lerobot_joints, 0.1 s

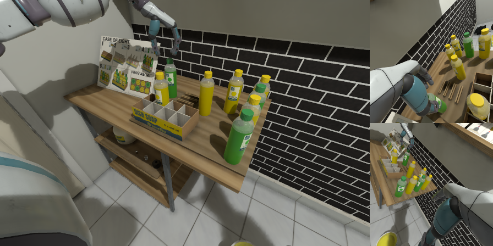R joints 127 58 -51 126 95 -90 30, 576 -158 343, 0 0 -100, 77 64 0, 119, tips 21 -14 152, 30 130 154, 6 130 155. L joints -3 102 53 90 111 -69 -20, 711 560 269, -2 0 -100, -87 48 2, 49, tips 21 -24 153, 30 -94 155, 6 -92 154. Torso joints 274. Base. Camera 244 55 451, 58 49 -65, 65 -76 0
{"right_j1.pos": 126.7, "right_j2.pos": 57.6, "right_j3.pos": -50.6, "right_j4.pos": 126.2, "right_j5.pos": 95.4, "right_j6.pos": -89.6, "right_j7.pos": 30.3, "right_grip.pos": 100, "right_thumb_x.pos": 21.3, "right_thumb_y.pos": -13.6, "right_thumb_z.pos": 151.9, "right_index_x.pos": 29.9, "right_index_y.pos": 129.6, "right_index_z.pos": 153.6, "right_middle_x.pos": 5.8, "right_middle_y.pos": 130.3, "right_middle_z.pos": 154.5, "left_j1.pos": -2.7, "left_j2.pos": 101.8, "left_j3.pos": 53.3, "left_j4.pos": 90.4, "left_j5.pos": 111.4, "left_j6.pos": -69.2, "left_j7.pos": -19.6, "left_grip.pos": 41, "left_thumb_x.pos": 21.4, "left_thumb_y.pos": -24.1, "left_thumb_z.pos": 152.9, "left_index_x.pos": 30.1, "left_index_y.pos": -94.3, "left_index_z.pos": 154.8, "left_middle_x.pos": 6.0, "left_middle_y.pos": -92.1, "left_middle_z.pos": 154.1, "t1.pos": 273.9, "forward.pos": 0.0, "left.pos": 0.0, "turn_left.pos": 0.0}

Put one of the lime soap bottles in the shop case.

{"right_j1.pos": 126.7, "right_j2.pos": 57.6, "right_j3.pos": -50.6, "right_j4.pos": 126.2, "right_j5.pos": 95.5, "right_j6.pos": -89.6, "right_j7.pos": 30.3, "right_grip.pos": 100, "right_thumb_x.pos": 21.2, "right_thumb_y.pos": -13.5, "right_thumb_z.pos": 151.9, "right_index_x.pos": 30.0, "right_index_y.pos": 129.5, "right_index_z.pos": 153.6, "right_middle_x.pos": 5.7, "right_middle_y.pos": 130.2, "right_middle_z.pos": 154.5, "left_j1.pos": -3.1, "left_j2.pos": 104.3, "left_j3.pos": 51.1, "left_j4.pos": 87.8, "left_j5.pos": 104.8, "left_j6.pos": -64.5, "left_j7.pos": -7.7, "left_grip.pos": 40, "left_thumb_x.pos": 21.5, "left_thumb_y.pos": -23.9, "left_thumb_z.pos": 152.9, "left_index_x.pos": 30.1, "left_index_y.pos": -91.7, "left_index_z.pos": 154.8, "left_middle_x.pos": 6.0, "left_middle_y.pos": -92.2, "left_middle_z.pos": 154.0, "t1.pos": 273.9, "forward.pos": 0.2, "left.pos": 0.0, "turn_left.pos": 0.0}
